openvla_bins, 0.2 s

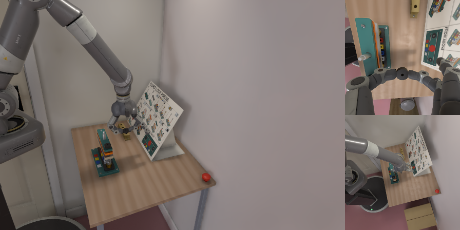R -224 80 1076, -5 85 52, 91 -17 37, 23, tips 0 -25 157, 30 94 176, 0 22 159, -30 98 175. Base. Camera 1543, 9 -88 -46

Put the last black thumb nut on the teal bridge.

92 109 135 128 88 105 14 128 128 128 128 128 128 128 128 128 128 128 128 128 128 128
